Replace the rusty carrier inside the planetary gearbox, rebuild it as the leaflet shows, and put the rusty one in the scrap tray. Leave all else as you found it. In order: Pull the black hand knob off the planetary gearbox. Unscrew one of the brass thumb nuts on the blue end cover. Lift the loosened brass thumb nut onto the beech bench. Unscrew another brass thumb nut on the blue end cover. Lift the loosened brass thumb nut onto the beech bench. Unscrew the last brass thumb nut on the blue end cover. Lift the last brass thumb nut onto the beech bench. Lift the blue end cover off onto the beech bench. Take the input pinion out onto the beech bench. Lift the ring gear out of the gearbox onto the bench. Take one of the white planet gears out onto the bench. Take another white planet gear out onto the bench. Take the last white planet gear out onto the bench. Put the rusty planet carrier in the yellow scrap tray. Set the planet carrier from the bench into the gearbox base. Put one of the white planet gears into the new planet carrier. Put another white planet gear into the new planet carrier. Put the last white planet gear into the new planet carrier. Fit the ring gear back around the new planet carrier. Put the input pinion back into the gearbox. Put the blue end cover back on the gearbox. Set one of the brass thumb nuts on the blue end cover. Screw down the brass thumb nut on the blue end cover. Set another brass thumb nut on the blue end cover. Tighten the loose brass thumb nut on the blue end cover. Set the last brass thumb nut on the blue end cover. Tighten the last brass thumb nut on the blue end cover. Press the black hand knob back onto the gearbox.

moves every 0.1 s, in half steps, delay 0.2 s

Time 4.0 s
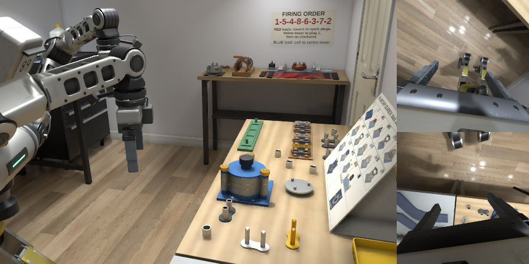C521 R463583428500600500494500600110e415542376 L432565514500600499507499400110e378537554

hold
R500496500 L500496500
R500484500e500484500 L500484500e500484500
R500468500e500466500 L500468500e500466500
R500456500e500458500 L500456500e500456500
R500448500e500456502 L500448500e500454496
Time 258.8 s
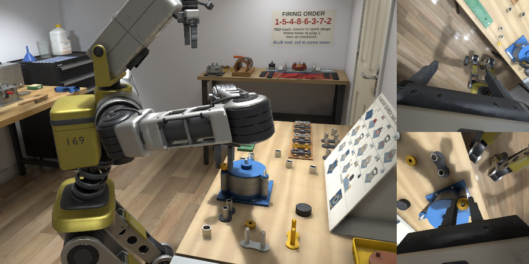C521 R516615478500600500410500544026e523554407 L491539586500600499524499403110e428518594

R502504502500614500500
R502504502500616500500
R502504500500616500500e496486502
R502504500500616500500
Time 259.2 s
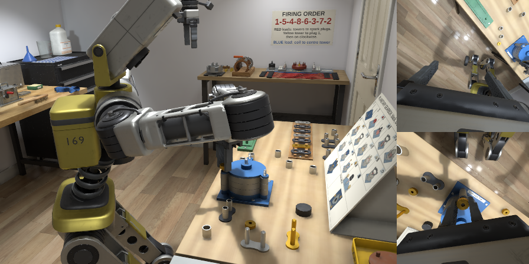C521 R516615478500600500448500586026e523552407 L491539586500600499524499403110e428518594

R502504500500616500500
R502504500500616502500e496486502
R502504500500616502500
R502504500500618500500
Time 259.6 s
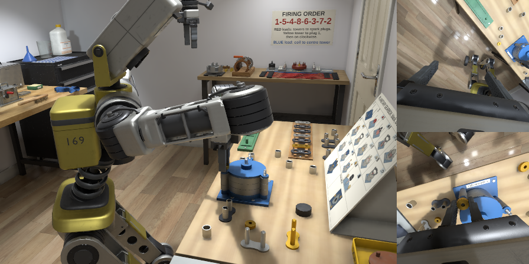C521 R516615479500600500543500590026e522550407 L491539586500600499524499403110e428518594

R502504500498618500500
R502504500498616502500e496484504
R502504500500616502500
R500504500500616500500
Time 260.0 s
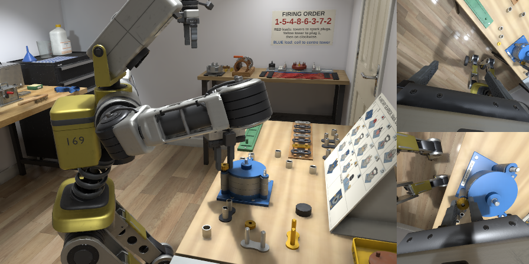C521 R516616479500600500594500535026e522547408 L491539586500600499524499403110e428518594

R500504500500616502500e494482506
R500504500500616502500
R500504500498616502500
R500504500500616502500e492478507
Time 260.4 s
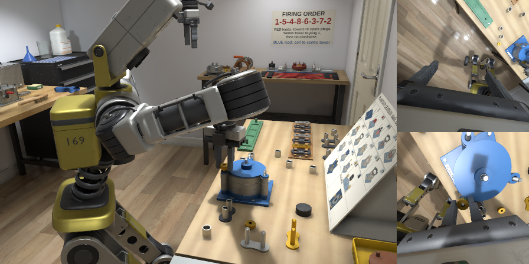C521 R516616479500600501581500442026e520543409 L491539586500600499524499403110e428518594

R500504500500616500500
R500504500500616502500
R500504500500616502500
R500504500500616500500
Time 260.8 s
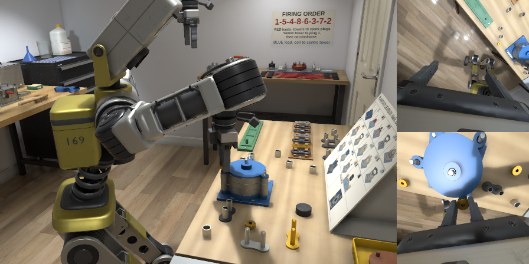C521 R516616479500600500518500402026e519538410 L491539586500600499524499403110e428518594

R500504500500616500500e489474513
R500504500500608502500
R500504502500568502500
R500504502500526500500
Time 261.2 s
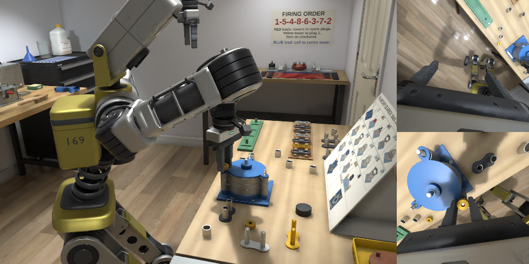C521 R516616478500600500429500430026e517533411 L491539586500600499524499403110e428518594

hold
hold
R500504502500500502510
hold
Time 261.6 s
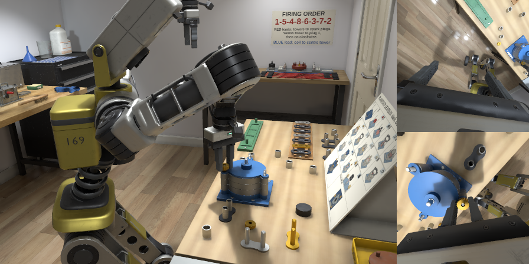C521 R516616478500600500416500446026e516531412 L491539586500600499524499403110e428518594

hold
hold
R500500498500492498500
R500500500500452498500
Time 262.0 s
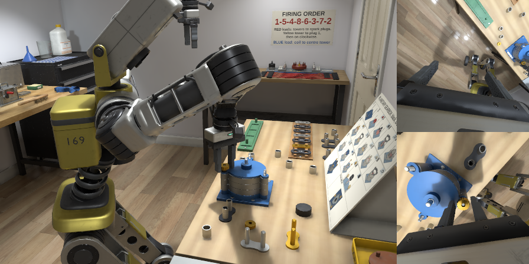C521 R516616479499600500416500446036e516532413 L491539586500600499524499403110e428518594

R500498500500408500500
R500498500500390500500
R500500500500386500500e507518491
R500500500500384500500
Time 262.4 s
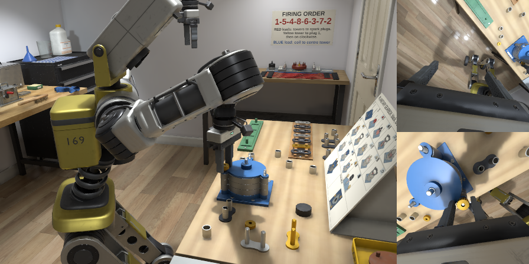C521 R516616479500600500450500413036e517534411 L491539586500600499524499403110e428518594

R500500500500386500500
R500500500502386500500
R500500500502386500500e506516494
R500500500500386500500
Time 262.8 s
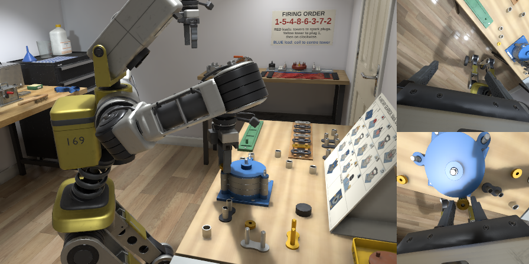C521 R516616479500600500534500406036e519539410 L491539586500600499524499403110e428518594

R500500500500384498500
R500502500500384500500
R500500500500386500500e504512498
R500500500502386500500
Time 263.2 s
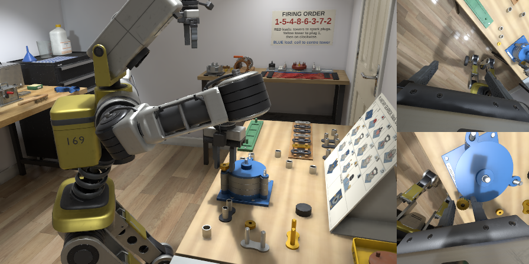C521 R516616479500600500594500466036e521543409 L491539586500600499524499403110e428518594

R500500500502386500500
R500500500500386500500e504512500
R500500500500386500500
R500500500500384500500
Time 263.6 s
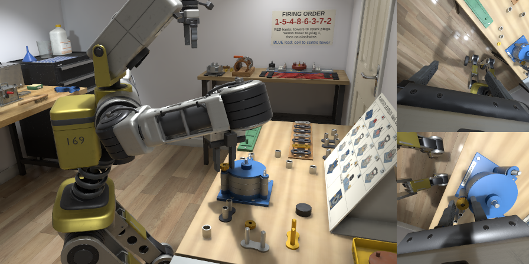C521 R516616478500600500586500550036e522547408 L491539586500600499524499403110e428518594

R500502500500384498500
R500500500502386500500e502510498
R500500500500386500500
R500500500500386500500
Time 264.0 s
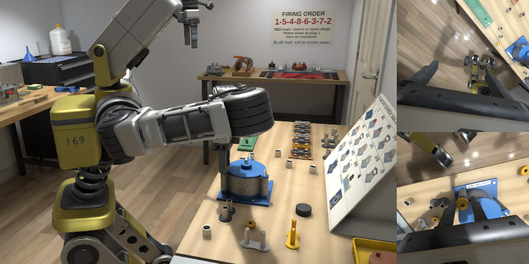C521 R516616479500600500527500596036e523551407 L491539586500600499524499403110e428518594

R500500500500386500500e502510500
R500500500500386500500
R500500500500392500500
R500500500500434500500
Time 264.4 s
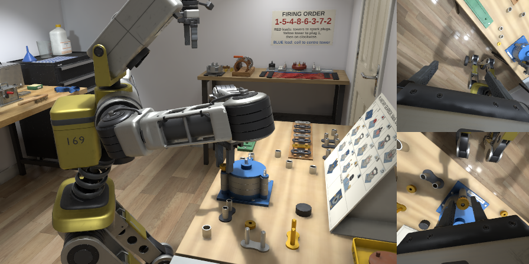C521 R516616479500600500435500576036e523553407 L491539586500600499524499403110e428518594

R500500500500478500500
hold
hold
R500500500500500500464
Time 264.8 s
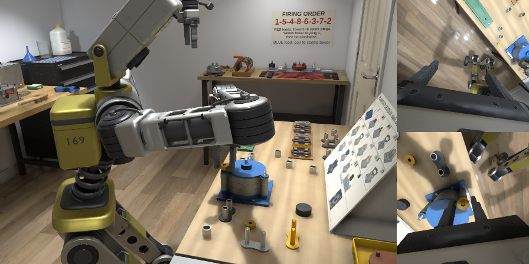C521 R516616479499600500410500544036e524555407 L491539586500600499524499403110e428518594

hold
hold
hold
R500500500500508500500
R500500500500548500500e498490498
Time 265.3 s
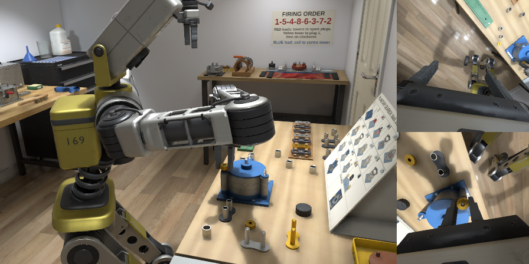C521 R516616479499600500410500544026e524555407 L491539586500600499524499403110e428518594

R500500500500592500500
R500500500500612500500
R500500500500614500500e496484502
R500500500500614500500
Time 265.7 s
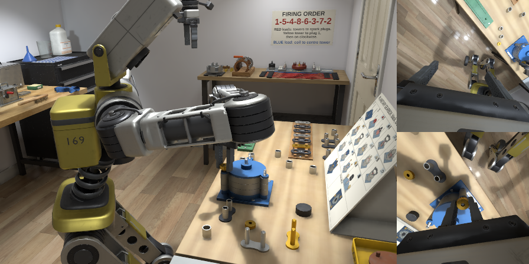C521 R516616479500600500432500573026e523553407 L491539586500600499524499403110e428518594

R500500500500614500500
R500500500500616500500e496486502
R500500500500616500500
R500500500500614502500
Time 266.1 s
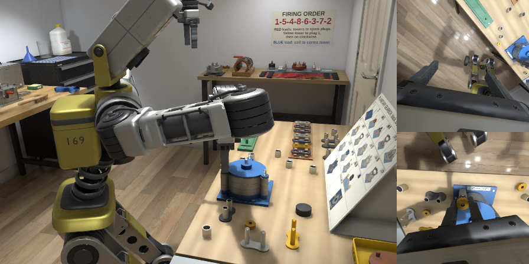C521 R516616478500600500512500599026e523551407 L491539586500600499524499403110e428518594

R500500500500614502500e496484504
R500500500498616502500
R500500502498616502500
R500500502498614502500e496484506
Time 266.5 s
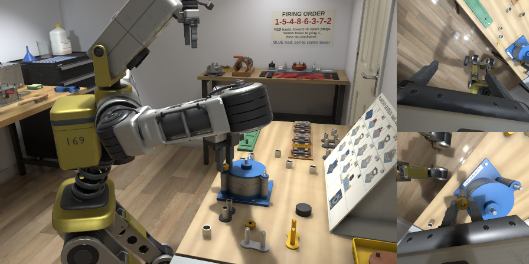C521 R516616478500600501584500555026e522547407 L491539586500600499524499403110e428518594

R500500502500614500500
R500500502500616500500
R500500502500616502500e494480504
R500500502500614500500
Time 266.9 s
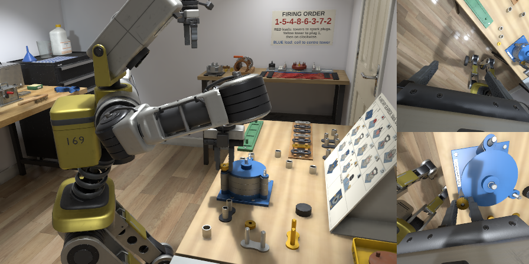C521 R516616478500600500596500471026e521544408 L491539586500600499524499403110e428518594

R502500502500614500500
R502500502500614502500e492482505
R502500500500616502500
R502500500500616500500
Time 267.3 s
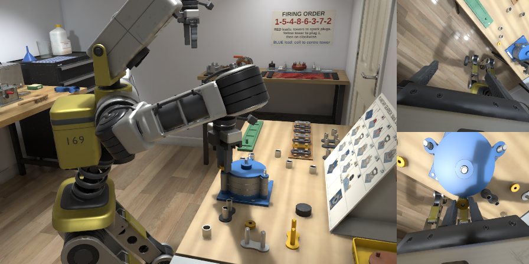C521 R516616478500600500539500408026e520540409 L491539586500600499524499403110e428518594

R502500500500614500500e491476509
R502500500500614500500
R502500500500608500500
R502500500500566500500
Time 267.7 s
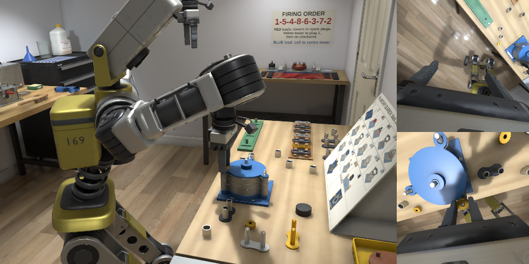C521 R516616479500600500454500411026e518535411 L491539586500600499524499403110e428518594

R502500500500522500500
hold
hold
R502500500500500500510
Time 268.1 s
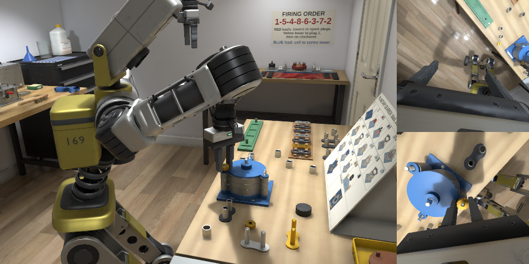C521 R516616479500600500416500446026e517532412 L491539586500600499524499403110e428518594

hold
hold
hold
R498500500500492500500
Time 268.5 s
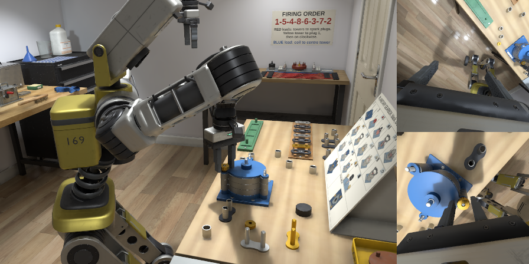C521 R516616479500600501416500446036e517532412 L491539586500600499524499403110e428518594

R498500500500450500500
R500500500500408500500
R500500500500390500500e508518493
R500500500500386500500
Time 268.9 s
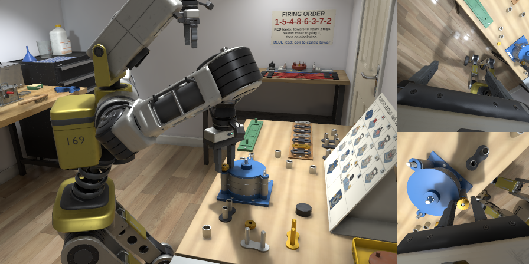C521 R516616479500600500426500433036e517534412 L491539586500600499524499403110e428518594

R500500500500384500500
R500502500500386500500
R500500500502386500500e506516494
R500500500502386500500
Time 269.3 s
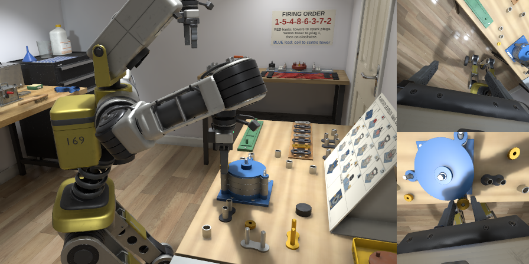C521 R516616479500600500502500400036e519538410 L491539586500600499524499403110e428518594

R500500498500384498500
R500500500500384498500
R500500500500386500500e504514496
R500500500500386500500
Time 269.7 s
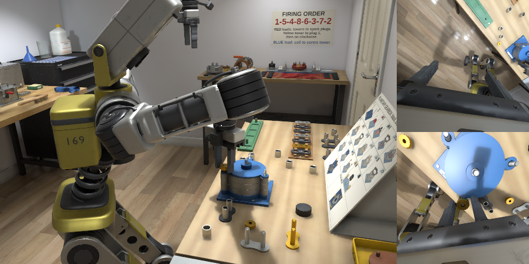C521 R516616479500600500578500438036e521543409 L491539586500600499524499403110e428518594

R500500500500386500500
R500500500500386500500e506516496
R500500500500386500500
R500500500500384500500e502508500
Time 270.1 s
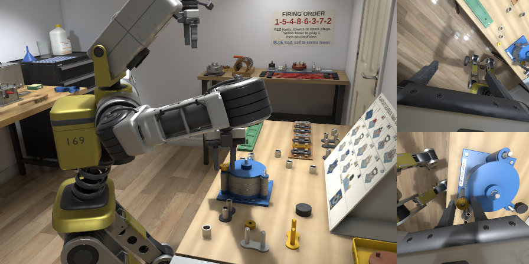C521 R516616479500600500598500520036e522547408 L491539586500600499524499403110e428518594

R500500500500384500500
R500500500500386500500
R500502500500386500500
R500500500500386500500e502508500
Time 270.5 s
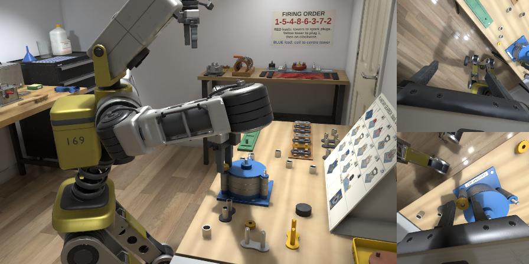C521 R516616479500600500557500582036e522549408 L491539586500600499524499403110e428518594

R500500500500386500500
R500500500500386500500
R500500500500386500500
R500500500500392500500e502508498
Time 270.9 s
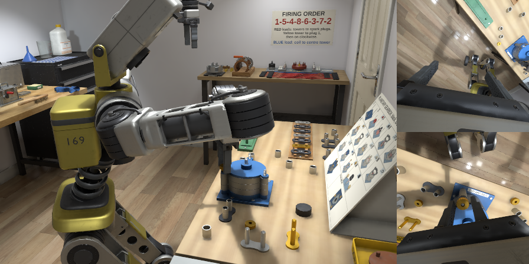C521 R516616479500600500463500593036e523552407 L491539586500600499524499403110e428518594

R500500500500434500500
R500500500500478500500
hold
hold
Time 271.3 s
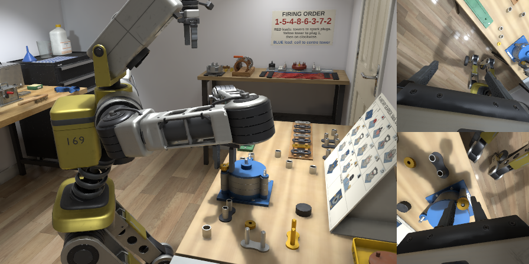C521 R516616478500600500411500546036e524554407 L491539586500600499524499403110e428518594

R500500500500500500464
hold
hold
hold
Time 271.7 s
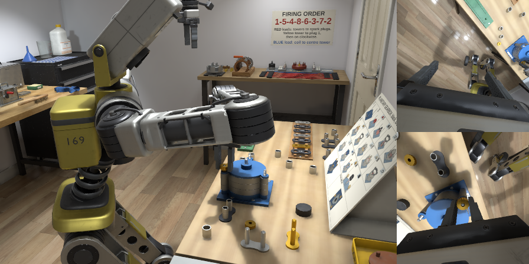C521 R516616479500600500410500544026e524554407 L491539586500600499524499403110e428518594

R500500500500508500500
R500500500500548500500
R500500500500592500500e498490500
R500500500500612500500
R500500500500614500500
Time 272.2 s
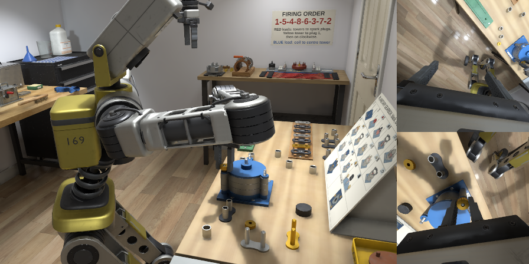C521 R516616479500600500418500558026e524554407 L491539586500600499524499403110e428518594

R500500500500614502500e496486500
R500500500500614502500
R500500500500616500500
R500500500500616500500e496484502
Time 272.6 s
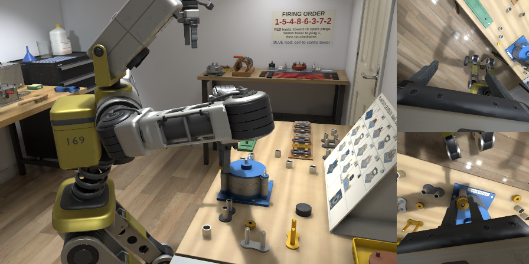C521 R516616479500600500479500598026e523552407 L491539586500600499524499403110e428518594

R500500500500614500500
R500500500500614500500
R500500500500616502500e496486500
R500500500500616502500
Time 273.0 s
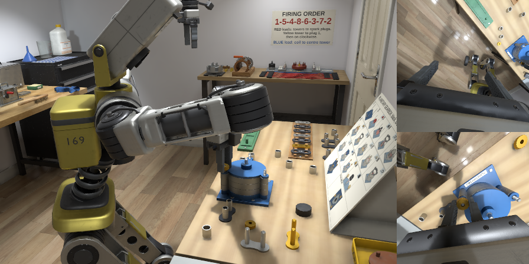C521 R516616478500600500570500571026e522548408 L491539586500600499524499403110e428518594

R500500500500614500500
R500500500498614502500e495480508
R500500500500614502500
R500500500500616500500
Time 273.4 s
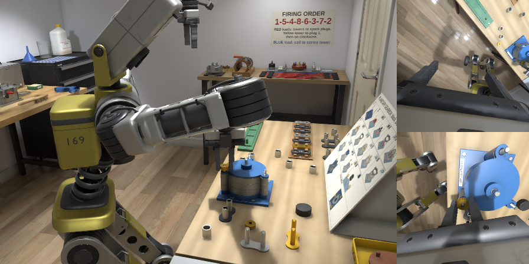C521 R516616478500600501600500492026e521546408 L491539586500600499524499403110e428518594

R500500500500616502500
R500500500500614502500e493480509
R500500500500614502500
R500500500500614502500
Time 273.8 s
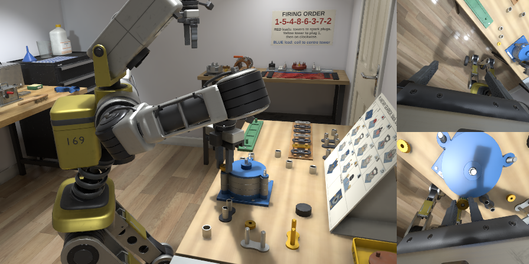C521 R516616478500600500566500425026e520542409 L491539586500600499524499403110e428518594

R500500500500616502500
R500500500500616500500e491476509
R500500500500614500500
R500500500500606502500
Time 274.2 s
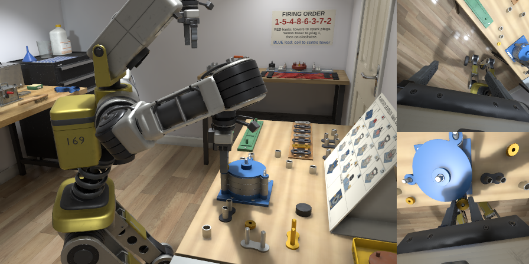C521 R516616479500600500474500403026e519537410 L491539586500600499524499403110e428518594

R500500500500566502500
R500500500500524500500
hold
hold
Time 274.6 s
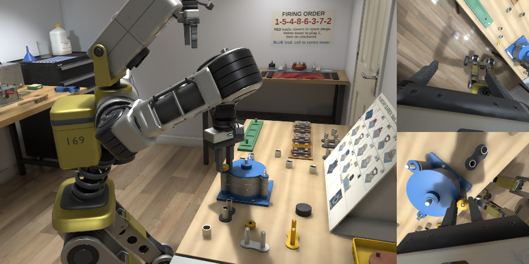C521 R516616479500600501417500444026e517533412 L491539586500600499524499403110e428518594

R500500500500498500510
hold
hold
hold
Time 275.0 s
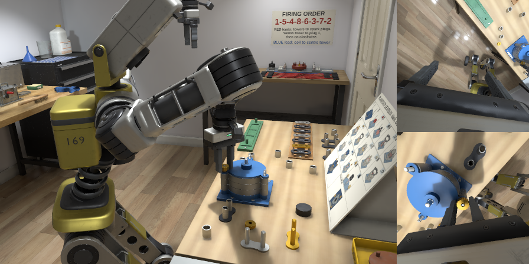C521 R516616479500600501416500446036e517533412 L491539586500600499524499403110e428518594

R500500500500492500500
R500500500500452500500
R500500500500410500500e506512496
R500500500500390500500
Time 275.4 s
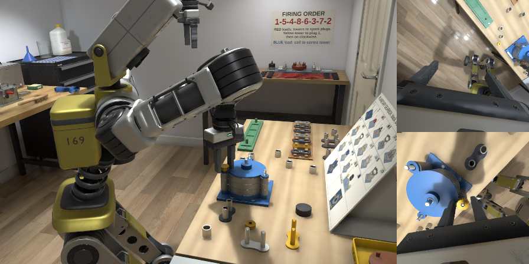C521 R516616479500600501421500439036e517533412 L491539586500600499524499403110e428518594

R500500500500386500500
R500500500500384500500
R500500500500384498500
R500500500502386498500e504514496
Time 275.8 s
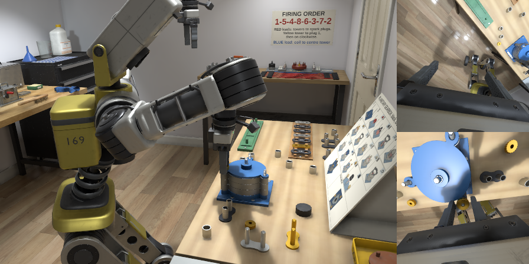C521 R516616479499600500491500400036e519538410 L491539586500600499524499403110e428518594

R500500500500386500500
R500500500500386500500
R500500500500386500500
R500500500500384500500e506516496
